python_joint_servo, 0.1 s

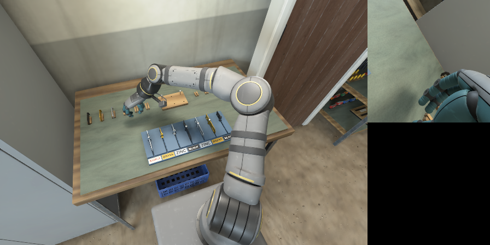R joints 41 56 71 91 -21 44 -74, 531 163 65, 22 4 -97, -1 100 4, 20, tips 13 23 105, 20 56 105, 5 55 106. Torso joints 508. Base. Camera 11 134 623, 58 -20 -79, -32 -95 0
arm.servo_j([0.709, 0.976, 1.233, 1.588, -0.361, 0.761, -1.297])
arm.gripper.move(0.020)
arm.move_thumb(0.013, 0.023, 0.105)
arm.move_index(0.020, 0.056, 0.105)
arm.move_middle(0.005, 0.055, 0.106)
torso.move(0.508)
base.move(0.000, 0.000, 0.000)

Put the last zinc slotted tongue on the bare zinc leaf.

arm.servo_j([0.468, 1.046, 1.150, 1.389, -0.410, 0.695, -1.264])
arm.move_thumb(0.013, 0.022, 0.104)
arm.move_index(0.019, 0.056, 0.106)
